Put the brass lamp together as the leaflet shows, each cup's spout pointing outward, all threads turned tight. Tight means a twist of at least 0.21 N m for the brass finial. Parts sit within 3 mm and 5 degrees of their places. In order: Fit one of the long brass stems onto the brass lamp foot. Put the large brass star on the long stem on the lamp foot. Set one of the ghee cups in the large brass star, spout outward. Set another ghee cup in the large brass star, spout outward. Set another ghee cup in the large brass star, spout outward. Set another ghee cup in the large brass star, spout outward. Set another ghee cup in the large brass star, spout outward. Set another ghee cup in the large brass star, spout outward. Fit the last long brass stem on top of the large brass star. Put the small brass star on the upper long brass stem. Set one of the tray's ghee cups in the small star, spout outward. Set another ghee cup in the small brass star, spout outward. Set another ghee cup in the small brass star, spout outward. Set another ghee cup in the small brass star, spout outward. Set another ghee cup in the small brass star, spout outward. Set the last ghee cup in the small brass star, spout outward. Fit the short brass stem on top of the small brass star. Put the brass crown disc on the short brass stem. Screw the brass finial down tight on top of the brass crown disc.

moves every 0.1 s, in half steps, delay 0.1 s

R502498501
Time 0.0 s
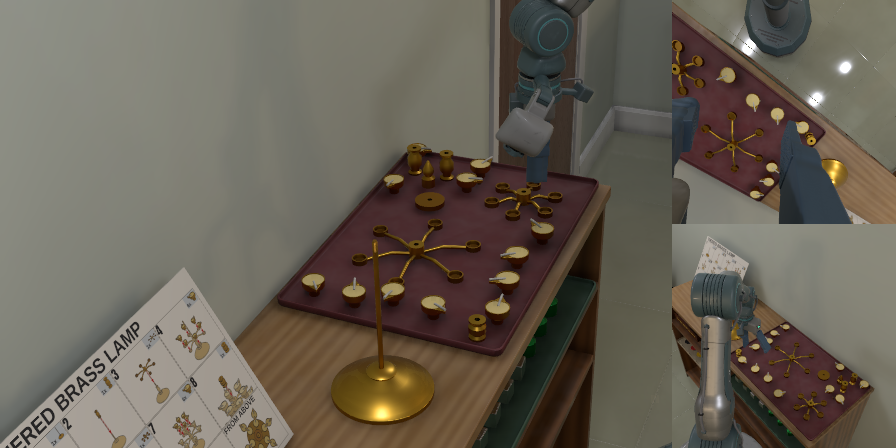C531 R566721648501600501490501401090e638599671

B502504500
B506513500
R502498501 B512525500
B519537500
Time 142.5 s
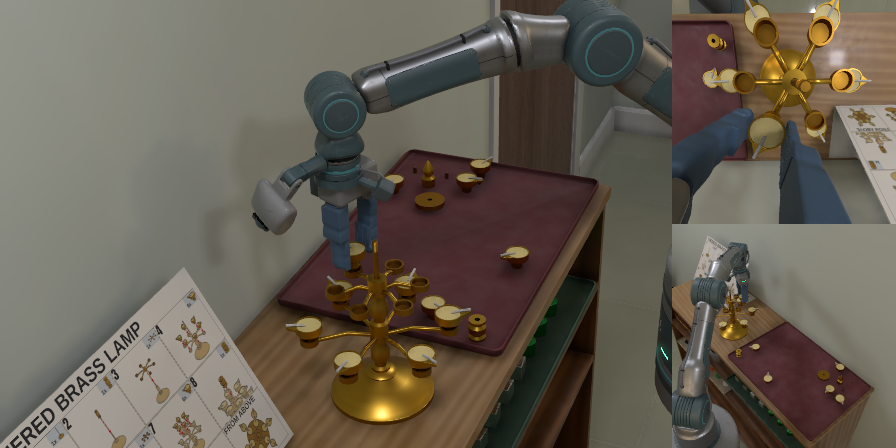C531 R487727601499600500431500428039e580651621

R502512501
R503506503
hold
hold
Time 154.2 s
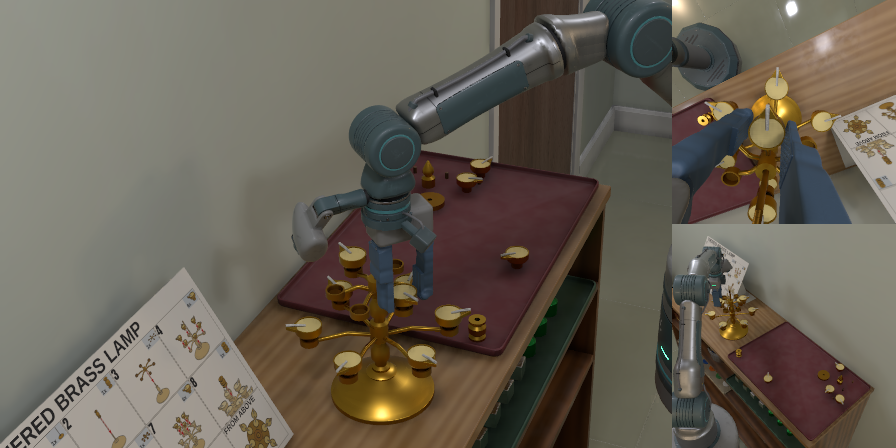C531 R503729577500600501407500462040e590644611

hold
hold
hold
R501496503
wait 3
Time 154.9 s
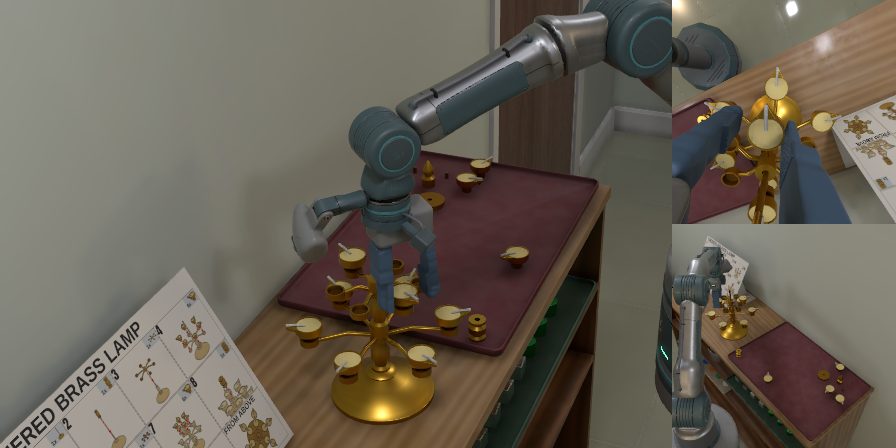C531 R503729577500600501407500462051e590645611

R502476501
R498452499500498500500
R498426499
R504420508
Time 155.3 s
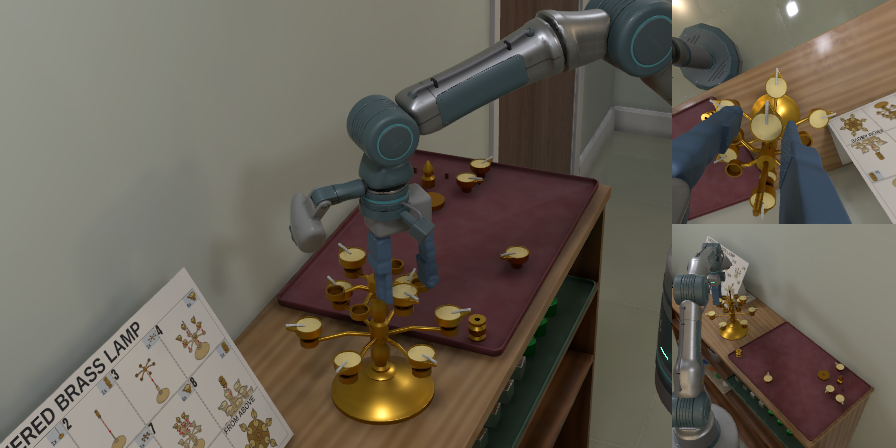C531 R503719576500600501408500461051e591644611

R523442536500492500500
R541476567500484500500
R553506586500478500500
R556518591500476500500
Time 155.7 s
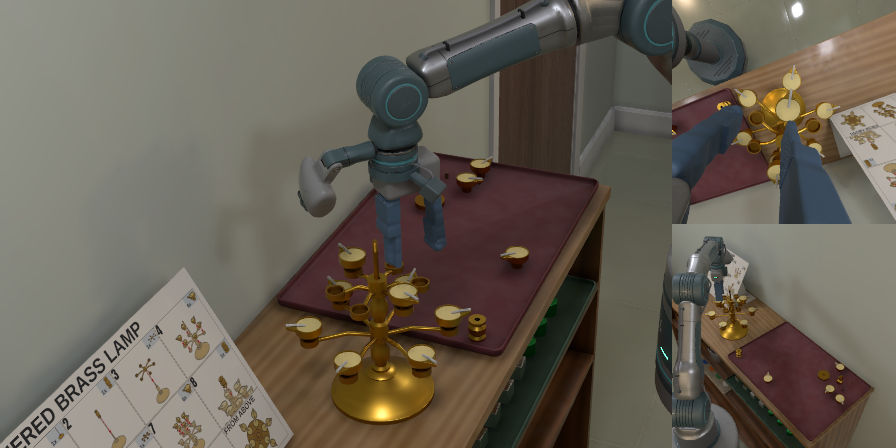C531 R509715587499600501412500453051e599636618

R552526596500476500500
R546526600500476500500
R541526603500476500500
R538526604501476498500
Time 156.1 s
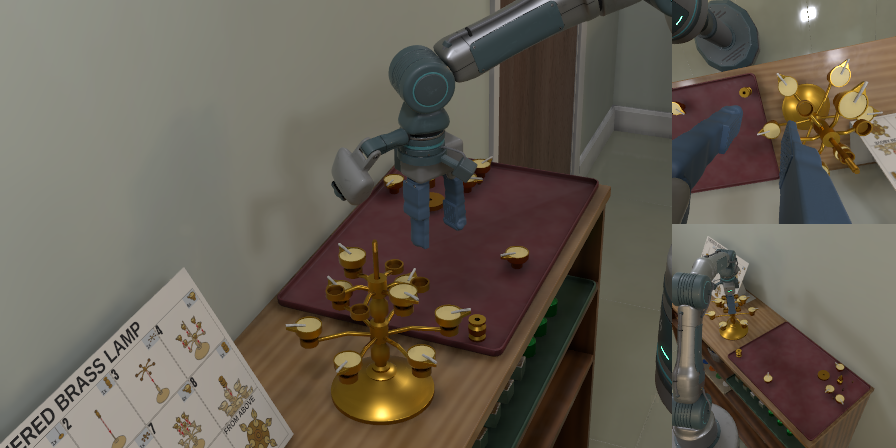C531 R519721607499600500422499438051e608628627

R534526604503476499500
R529528607502474501500
R527528606502474501500
R526526608502476501500
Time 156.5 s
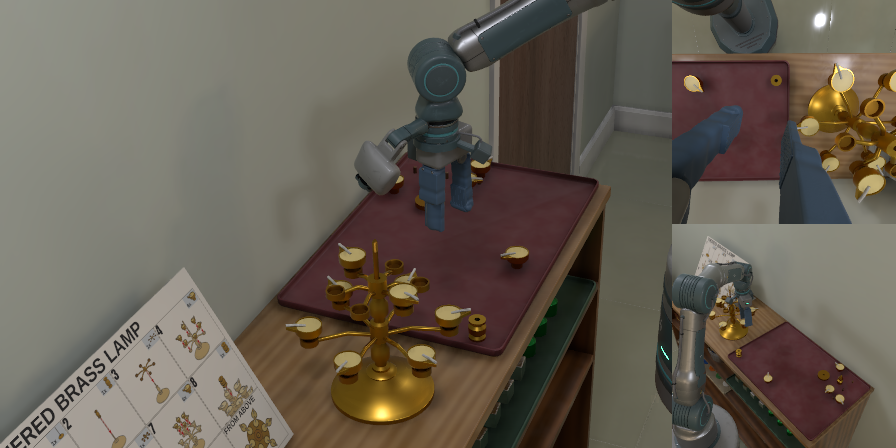C531 R525727629499600499434499425051e613625635

R524526607503476499500
R524526609503476499500
R522528606502476501500
R522528606502476501500
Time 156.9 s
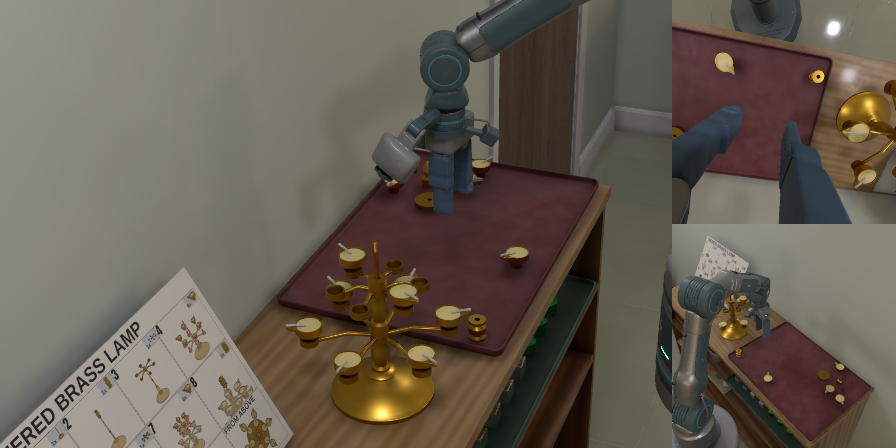C531 R530733650499600499448499414051e614625642

R521526606502474501500
R520526608503474499500
R522528608503476499500
R522528606503476499500
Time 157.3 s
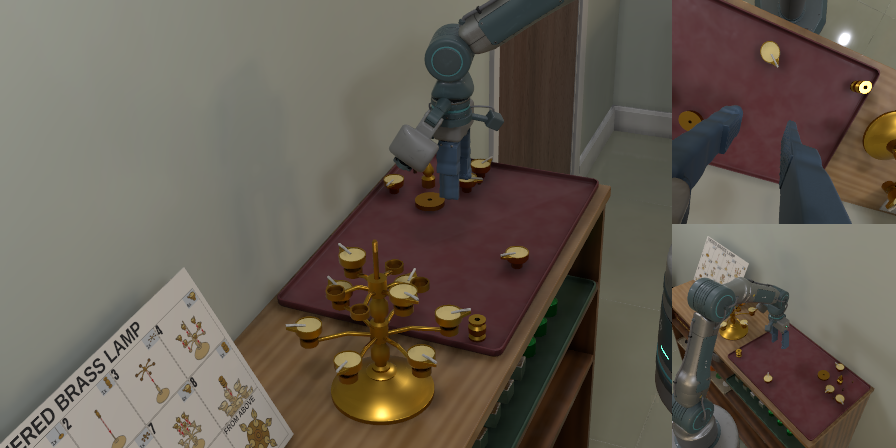C531 R534739672500600499465499406051e613626650

R522528606502476501500
R521528606502476501500
R521528606503476499500
R521526604503474499500
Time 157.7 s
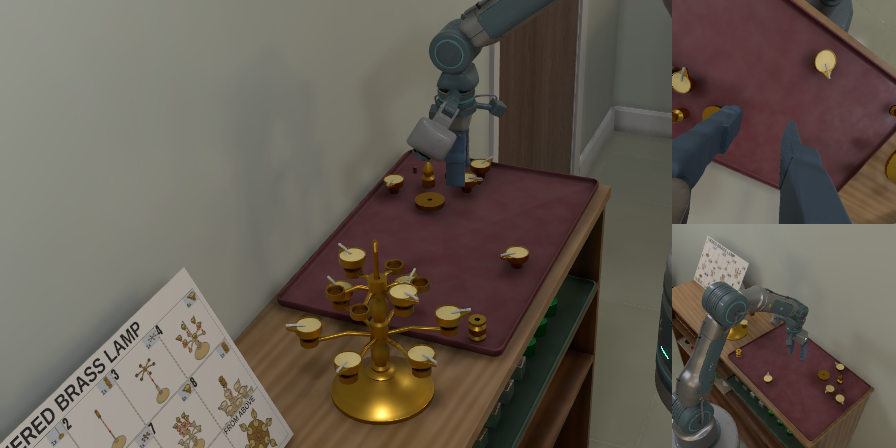C531 R538746694500600499482499402051e610629660

R521528604502474501500
R521528604502476501500
R521532604504476500500
R520534601504476500500
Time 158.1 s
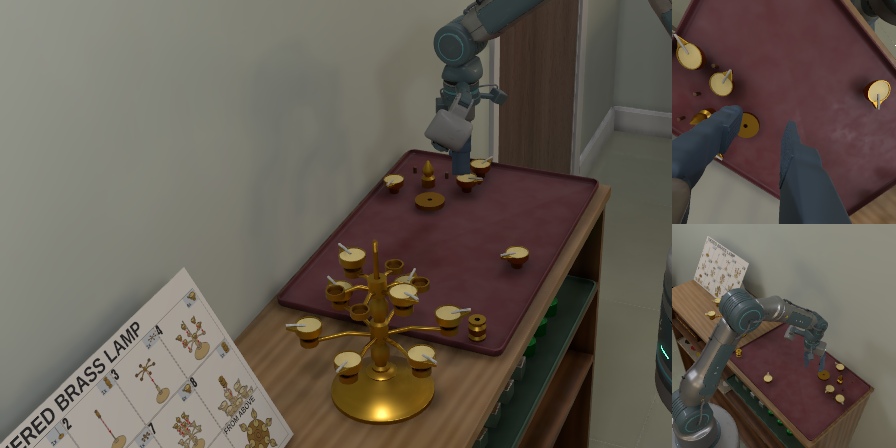C531 R543753719500600499502499400051e607634671

R520538597502478501500
R519540588502480501500
R515540563502484501500
R508534535503490499500
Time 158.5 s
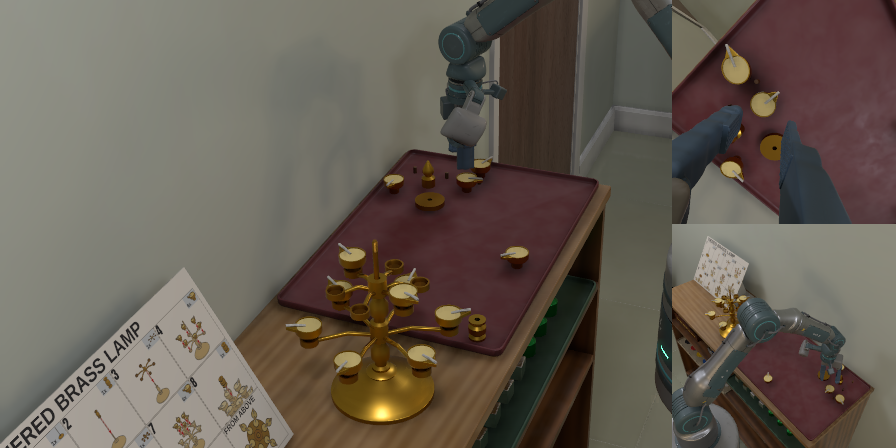C531 R546761734500600499515499401051e605642682

R503518514
R501504503
hold
hold
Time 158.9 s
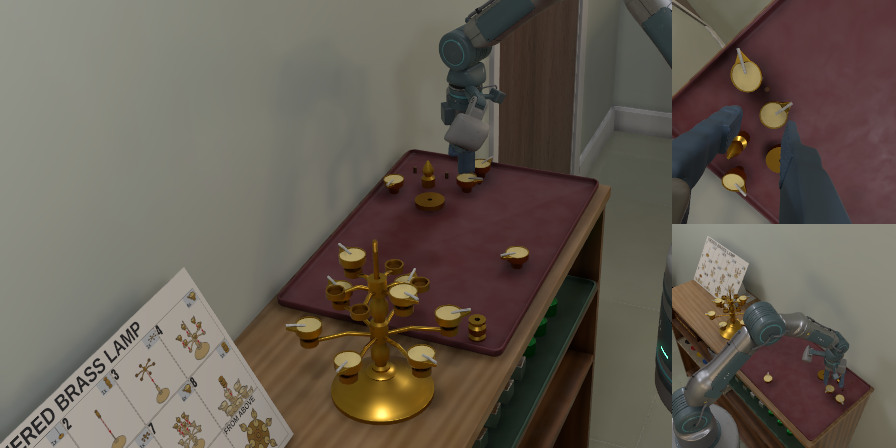C531 R547764736500600500516499401051e604643684

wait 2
R501498496
R500496494
R500496494
hold
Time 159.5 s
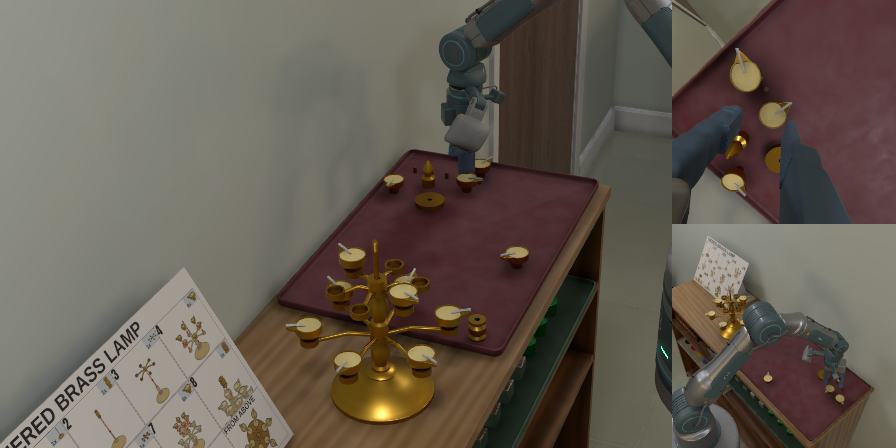C531 R546763735500600500516500401051e604643684

hold
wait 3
R506512496
R507528494501500503500
R507542494
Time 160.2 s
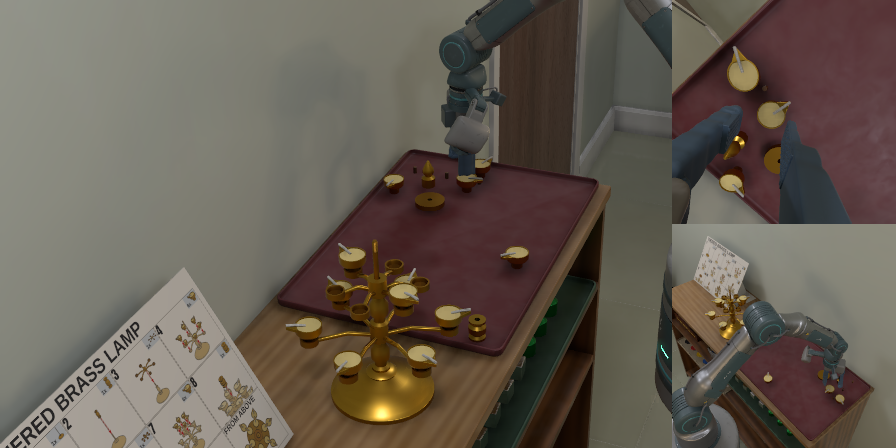C531 R547767735500600500516500401051e603644684

R506544496
R504536501
R500522504
R500506504
